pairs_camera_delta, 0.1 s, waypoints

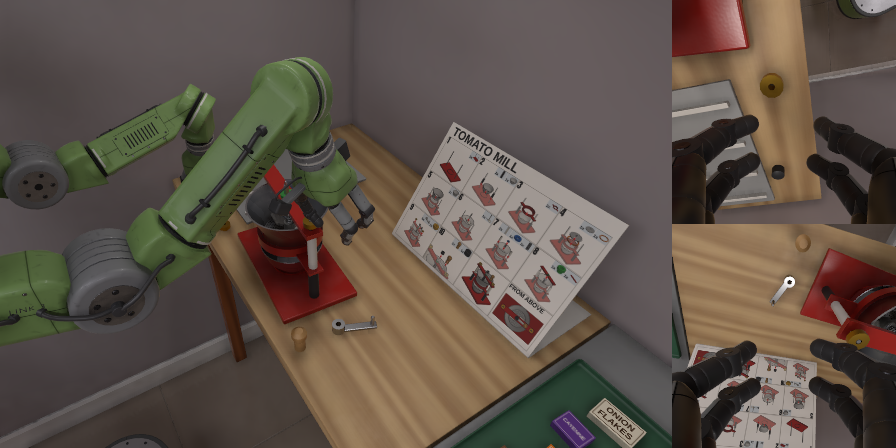R 5 -5 758, 22 57 79, -73 -44 53, 44, tips 18 -30 147, 18 30 147, -18 30 147, -18 -29 146. L -300 -72 1155, -7 62 78, -94 22 -25, 45, tips 18 32 147, 18 -29 147, -18 -29 147, -18 29 147. Base. Camera 794, 0 -76 -65

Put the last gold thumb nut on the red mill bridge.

R: position x=+1 y=+0 z=+1 rotation rx=-0.3 ry=+0.0 rz=+0.1 grip=-1 thumb thumb_x=+0 thumb_y=-1 thumb_z=+0 index index_x=+0 index_y=+0 index_z=+0 middle middle_x=+0 middle_y=+0 middle_z=+0 | L: position x=+12 y=+30 z=+23 rotation rx=-0.9 ry=-7.9 rz=-7.9 grip=-1 thumb thumb_x=+0 thumb_y=-2 thumb_z=+0 index index_x=+0 index_y=-1 index_z=+0 middle middle_x=+0 middle_y=-1 middle_z=+0 ring ring_x=+0 ring_y=+1 ring_z=+0 | base forward=+0 left=+0 turn_left=+0.0
